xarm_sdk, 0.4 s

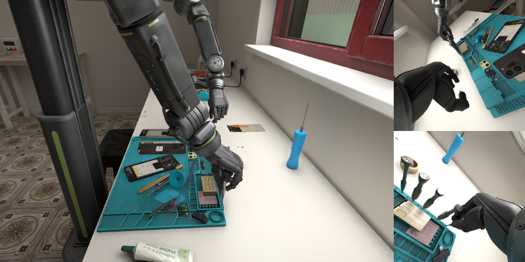R 423 -397 826, -4 -6 -100, 100 1 -4, 0, tips 13 30 105, 20 39 104, 5 46 106, -8 35 52, -18 33 47. L 434 -70 845, -6 0 -100, -13 99 1, 14, tips 14 -21 91, 14 -59 92, 5 -37 63, -8 -33 55, -18 -33 50. Base. Camera 324 -808 1180, 6 89 -45, 100 -6 2
right.set_servo_cartesian([422.9, -397.0, 826.1, -177.9, 3.3, 90.5])
right.set_gripper_position(0)
right.move_thumb(12.7, 30.3, 104.9)
right.move_index(19.8, 38.7, 104.4)
right.move_middle(5.5, 46.3, 105.8)
right.move_ring(-8.3, 34.7, 51.6)
right.move_little(-18.3, 33.3, 46.6)
left.set_servo_cartesian([434.1, -70.3, 845.4, 179.6, -3.2, -172.7])
left.set_gripper_position(152)
left.move_thumb(14.0, -20.6, 90.6)
left.move_index(14.2, -58.5, 91.8)
left.move_middle(5.4, -36.7, 62.5)
left.move_ring(-8.0, -33.4, 55.4)
left.move_little(-18.1, -32.8, 49.7)
base.move(0.0, 0.0, 0.0)

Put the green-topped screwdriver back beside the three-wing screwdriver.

right.set_servo_cartesian([422.8, -397.0, 821.5, -178.0, 3.3, 90.4])
right.move_thumb(12.1, 34.5, 103.8)
right.move_index(19.1, 37.6, 103.7)
right.move_middle(5.0, 42.7, 104.0)
right.move_little(-18.1, 33.3, 46.5)
left.set_servo_cartesian([434.0, -70.5, 845.4, 179.7, -3.3, -172.7])
left.set_gripper_position(150)
left.move_thumb(14.0, -20.4, 90.6)
left.move_index(13.6, -57.9, 92.0)
left.move_middle(5.4, -36.7, 62.6)
left.move_ring(-8.1, -33.5, 54.9)
left.move_little(-17.8, -32.3, 49.9)
base.move(-0.1, -0.1, 0.0)
